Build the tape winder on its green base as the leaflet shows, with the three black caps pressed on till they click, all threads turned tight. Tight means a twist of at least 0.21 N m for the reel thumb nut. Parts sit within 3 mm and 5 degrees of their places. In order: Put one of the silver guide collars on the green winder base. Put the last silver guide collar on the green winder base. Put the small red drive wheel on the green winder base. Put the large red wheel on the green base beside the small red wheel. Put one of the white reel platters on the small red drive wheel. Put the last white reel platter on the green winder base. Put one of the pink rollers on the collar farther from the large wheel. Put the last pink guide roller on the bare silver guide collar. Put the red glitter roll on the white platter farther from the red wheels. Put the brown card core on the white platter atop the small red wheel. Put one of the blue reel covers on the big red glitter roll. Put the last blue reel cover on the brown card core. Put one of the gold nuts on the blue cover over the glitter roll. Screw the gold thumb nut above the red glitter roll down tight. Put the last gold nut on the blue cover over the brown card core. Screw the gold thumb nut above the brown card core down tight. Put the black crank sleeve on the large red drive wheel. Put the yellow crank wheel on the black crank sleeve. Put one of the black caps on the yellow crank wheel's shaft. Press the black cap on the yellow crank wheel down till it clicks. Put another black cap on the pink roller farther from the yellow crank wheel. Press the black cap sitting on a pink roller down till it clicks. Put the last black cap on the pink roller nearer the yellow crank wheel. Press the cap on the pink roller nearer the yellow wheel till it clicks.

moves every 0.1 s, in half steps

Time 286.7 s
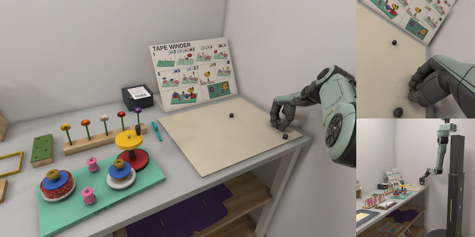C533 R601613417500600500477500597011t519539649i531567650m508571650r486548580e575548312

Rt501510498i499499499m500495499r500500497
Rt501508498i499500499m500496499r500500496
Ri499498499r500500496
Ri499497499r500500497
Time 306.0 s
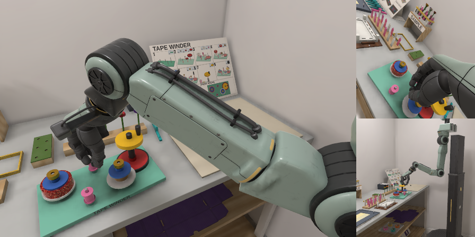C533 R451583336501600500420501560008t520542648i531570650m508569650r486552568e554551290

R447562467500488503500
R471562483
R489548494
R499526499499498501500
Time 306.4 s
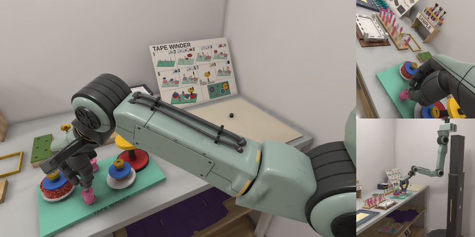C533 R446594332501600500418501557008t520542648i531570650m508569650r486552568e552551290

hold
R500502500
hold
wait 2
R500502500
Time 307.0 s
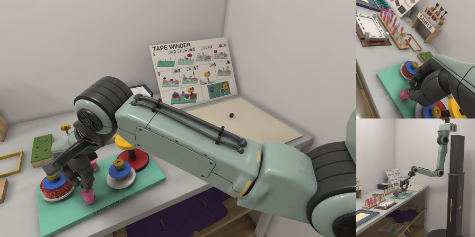C533 R446595332500600500417500556008t520542648i531570650m508569650r486552568e553551290

R501506499
R501508499
R501508499
R501508499
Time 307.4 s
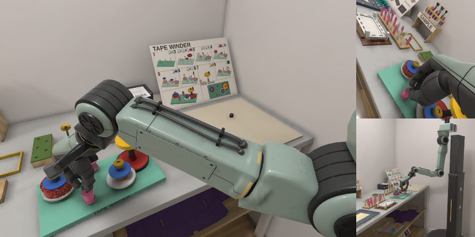C533 R446596332500600500417500556008t520542648i531570650m508569650r486552568e553551290

R500510500
R500510500
R500510500
R500508500
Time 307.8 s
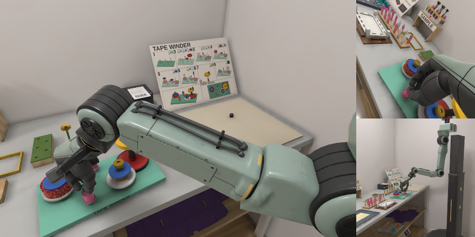C533 R446598332500600500417500556008t520542648i531570650m508569650r486552568e554551290

R500504500
hold
hold
Rt500504499i499498499m500498499
Rt501500500i500499500m500499500
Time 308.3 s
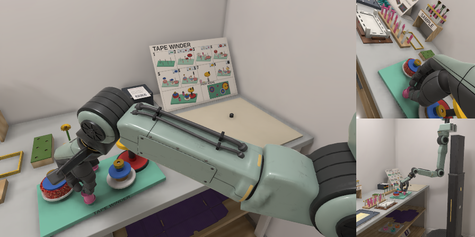C533 R446599332500600500417500556008t520542648i531570650m508569650r486552568e554551290

Rt500499500i500501500m500501500
Ri500501500
Rt500499500i500501500m500501500
Ri500502500m500502500
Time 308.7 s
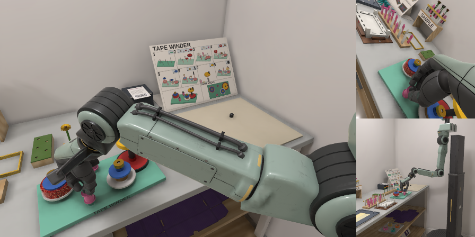C533 R446599332500600500417500556011t520540649i531572650m508570650r486552568e554551290

Rt500496500i500505500m500505500
Ri500504500
Rt500498500i500502500m500504500r500498504
Rt500499500r500499506
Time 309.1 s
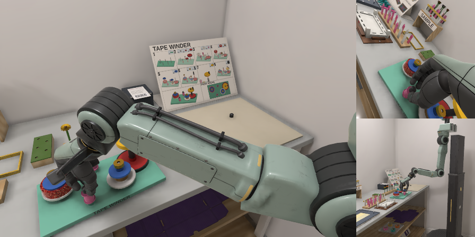C533 R446599332500600500417500556019t520537649i531576650m508575650r486551569e554551290

R500496500r500499506
R500488500r500499506
R499486501t500504500i500497500m500496500r500498506
R499492501t500505500i500495500m500494500
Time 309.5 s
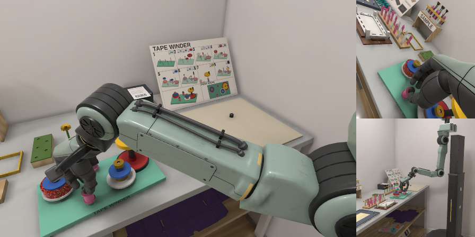C533 R446597332500600500417500556019t520538649i531575650m508575650r486549577e553551290

Rt500505500m500494500
Rt500504500i500495500m500494500r500500501
Rt499504500i500495500m500494500
Rt499504500i500495500m500494499
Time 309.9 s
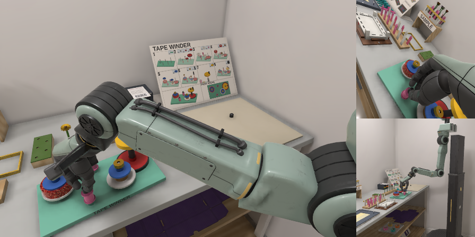C533 R445597332500600500417500556005t520544649i531569650m508567650r486548580e553551290

Rt500505500i500495500m500495499
Rt500505500i500495500m500499499
Rt501506498i499498499m500496498
Rt502517493i498493497m499490495r500500497
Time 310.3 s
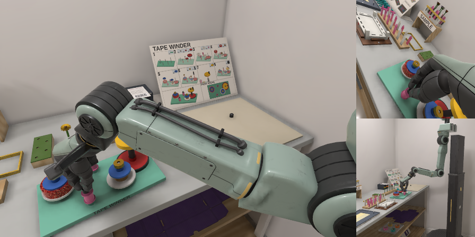C533 R445597333500600500417500556000t520547649i531563650m508566650r486548580e553551290

Rt502522491i498492496m499488494r500500496
Rt502521491i498492496m499488494
R500502497t503519492i498490496m499490495r500500497
Rt502517493i498491497m499491496r500500497
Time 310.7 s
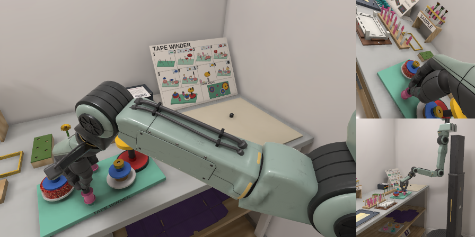C533 R446597332500600500417500556000t520553647i530563649m508561648r486548575e553551290

Rr500500497
Rt502518492i497491496m499491495r500501497
Rt502520491i497490495m499490495r500501497
R500504500t503521491i497489495
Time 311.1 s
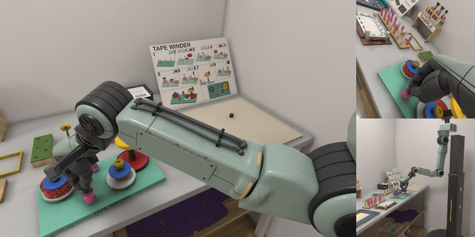C533 R446597332500600500417500556000t520553647i530562649m508560648r486549572e553551290

R500508500t503522490r500501498
R500512500i498488495m499489494
R500516500t502519492i498490496m499491496r500501499
R500520500t502514494i498493497m499493497
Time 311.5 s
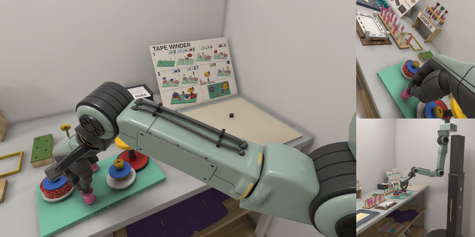C533 R446597332500600500417500556000t520553647i531562649m508560648r486550569e553551290

R499524499500500500500t501509496i498495498m499496498r500500501
R499528499t500505498i500497499m500499499r500500502
R499532499t500502500i500499500m500501501r500499503
R499536499r500499504
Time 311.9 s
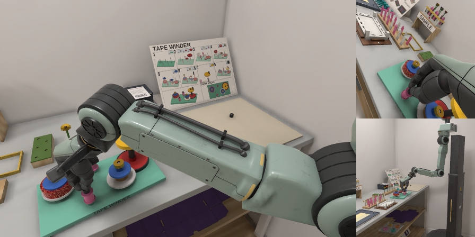C533 R446597332499600501417499556000t520552647i531563649m508559648r486550571e553551290

R499542499
R494504503500500500500r500499503
hold
R491506502500500500500m500499499r500500501
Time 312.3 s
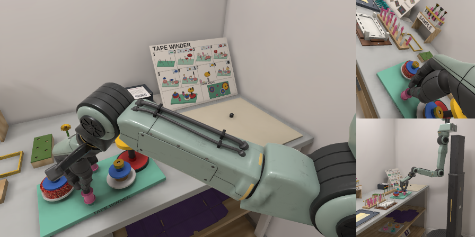C533 R445597333499600501417499556000t520550648i530563650m508560649r486549575e553551290

R500508500
hold
Rm500499500
hold
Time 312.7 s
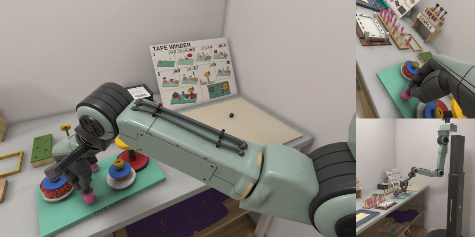C533 R445597333499600500417499556000t520551648i530563650m508561649r486549575e553551290

R500492500
R503468503499500499500
R520446517499504499500t500500499i500500499m500501500r500500501
R546438534500508500500t500492501i501508501m501510501r500500502
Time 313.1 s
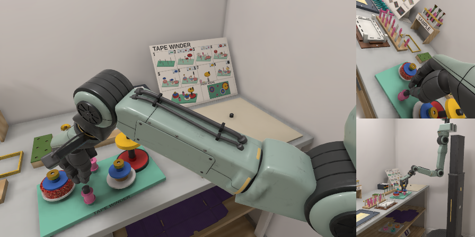C533 R445592333500600500417500556000t520551648i530563650m508561649r486549575e553551290

R570454548500512500500t499483501i501510500m500515501r500499504
R583478557501514499500t499482501i500516500m500518500
R587494561500514497500
R587500564499514499500
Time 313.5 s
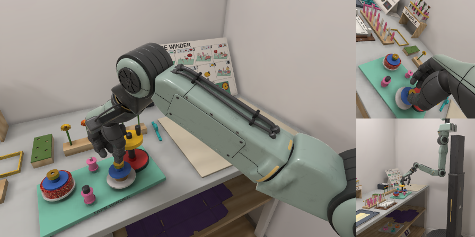C533 R461584344499600500423500564024t519534649i531577650m508578650r486548579e560552288

R587502567500514500500
R589502566501514499500
R587500567501516499500
R586500568501516499500
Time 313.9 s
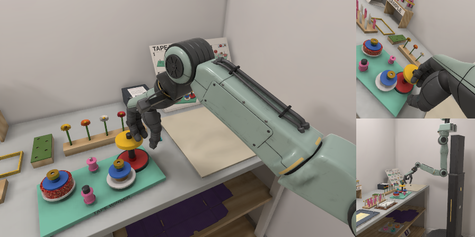C533 R483584360499600499431500573031t519531648i531581650m508581649r486548580e565552283

R584500570501514499500
R583502571500514497500
R581502572500516497500
R581500572503516497500
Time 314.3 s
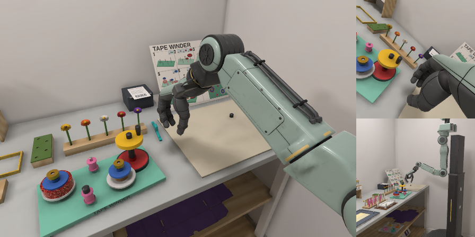C533 R501584376499600499440500580031t519531648i531581650m508581649r486548580e564552283

R580500574503516497500
R579500577501516499500
R578500578501514499500
R576500579500514497500
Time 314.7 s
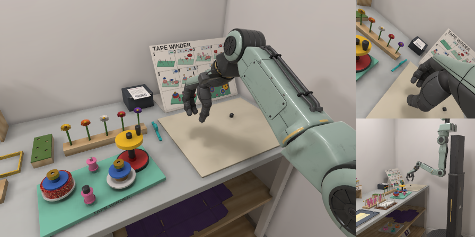C533 R518584392499600500449500586031t519531648i531581650m508581649r486548580e561552289

R574500579500516497500
R574500579501516499500
R573500582501514499500
R572498583501514499500
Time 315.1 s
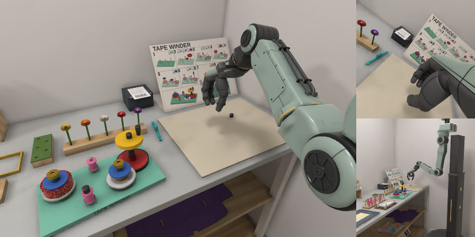C533 R535584409499600499459500591031t519531648i531581650m508581649r486548580e561551302

R569498583501516499500
R569500583501516499500
R568510582501514499500
R565524579501514499500
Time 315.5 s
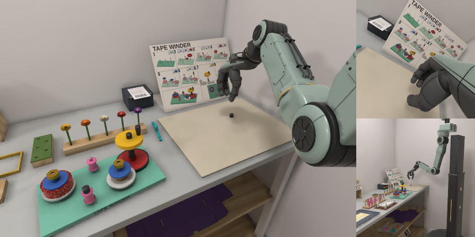C533 R550585427499600499469500595031t519531648i531581650m508582649r486548580e563547317

R553546565501512499500
R536568546501508499500
R520570525
R507556510503502497500
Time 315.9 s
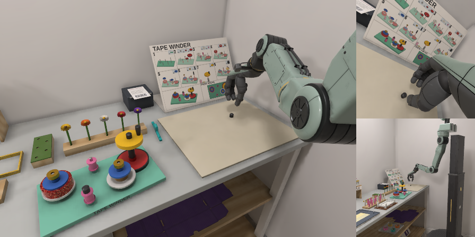C533 R559597438499600499475501597031t519531648i531581650m508582649r486548580e565544325

R499536501
hold
hold
hold
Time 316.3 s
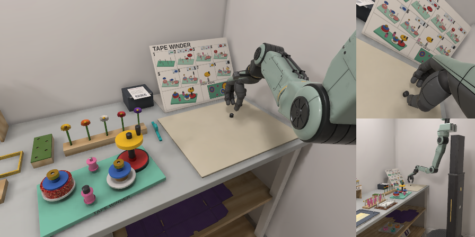C533 R559602438500600500476500597031t519531648i531581650m508582649r486548580e565544325

R500506500i500501500
R500526500t500501500
R500546500t501505499i500499500m500499500r500500499
R499550499501500501500t500501500i500500501r500501500
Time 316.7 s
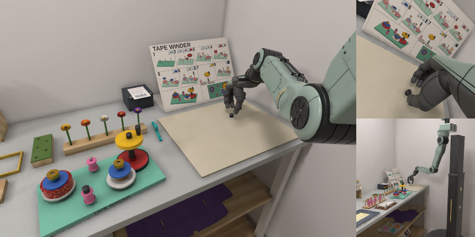C533 R559607438500600500476500597030t519533648i531582650m508581649r486548579e565544325

R500542500t500503500i500497500m500496500
R500526500i500495500m500496500r500500501
Rt500503501i500494500m500496501
Rt500501500i500499500m501500500
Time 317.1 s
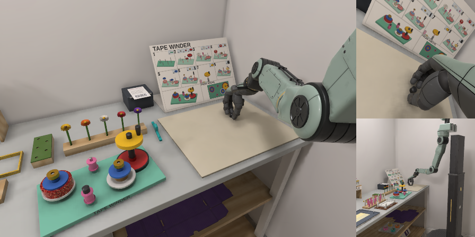C533 R559613439500600500476500597023t519535649i531577650m508577650r486549580e565544325

Rt501506499i500498499m500497499r500500497
Rt501509498i500496499m500495499r500500496
Rt501509498m500495499
Rr500500497
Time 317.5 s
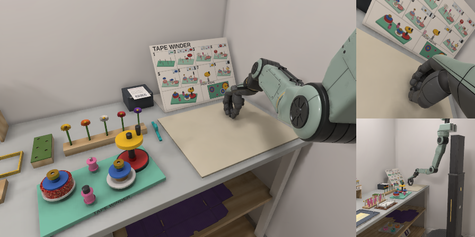C533 R559613439500600500476500597011t520543647i531573649m508573649r486548576e565544325

Rt500502500r500500497
Rt499500500r500500497
Rt499501500r500501497
Ri500499500m500498500r500501497
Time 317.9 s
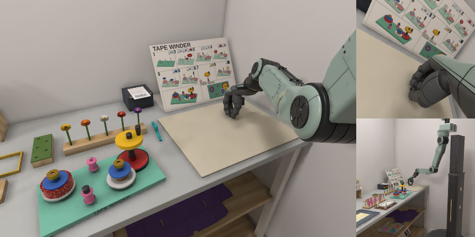C533 R559613439500600501476499597011t520543647i531573649m508573649r486549573e565544325

Rt500502500r500501497
Ri500498500r500501497
Rt500504499m500497499r500501498
R500496500i499498500r500501498
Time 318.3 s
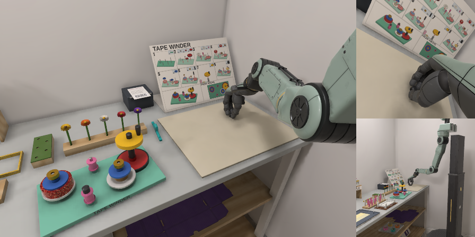C533 R559613439500600501476499597010t520543648i531572649m508572649r486550569e565544325

R500474500t500505499r500501499
R499446499i499498499m499497499
R489420497i500497499m499496499
R478404493497498500500t500505498
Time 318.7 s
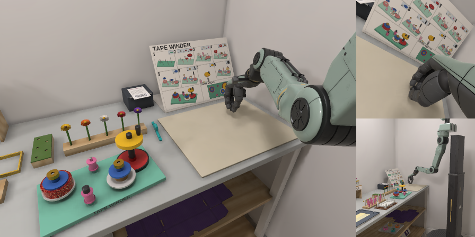C533 R558603438500600501476499597009t520543648i530571649m508572649r486551568e565545324

R461402489497494500500t500506498
R443412484500492500500
R422434479500490500500m500496498
R407454474499488501500
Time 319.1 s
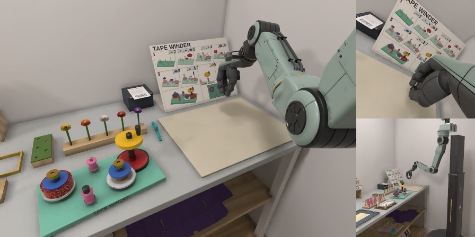C533 R547584435500600501470499596008t520544648i531571649m508571650r486551568e561545323

R397472472499486501500
R394488469499486501500
R394498466499486501500
R397500463500486500500
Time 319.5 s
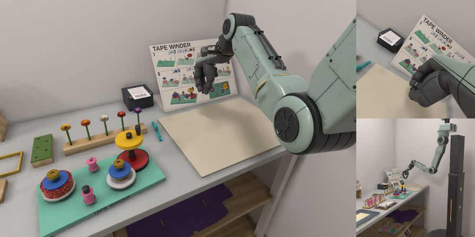C533 R524580428500600500461500592008t520544648i531571649m508571649r486551568e556546320

R399500459500486500500
R399500456499486501500
R402498454499486501500
R405498448500486503500
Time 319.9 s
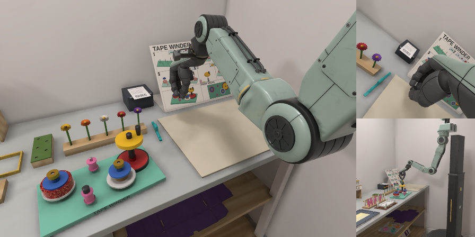C533 R501580418501600500451500587008t520544648i531571649m508571649r486551568e550546317

R407500444500486503500
R408500440500486500500
R411500434500486500500
R414500432499486501500
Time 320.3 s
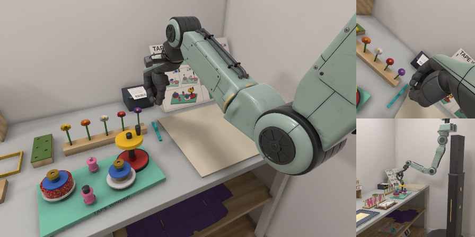C533 R481580405501600501443500582008t520544648i531571649m508571649r486551568e546547313

R417500429499484501500
R420500426499486501500
R423500424499486501500
R425500419500486503500
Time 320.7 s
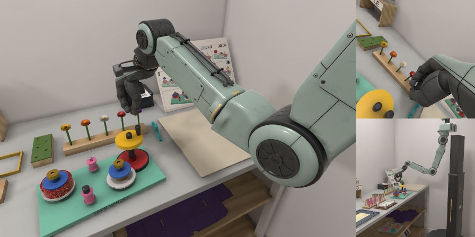C533 R466580391500600500435500576008t520544648i531571649m508571649r486551568e542548308

R428500417501486501500
R430500415499486501500
R431504417499486501500
R435516421499486501500
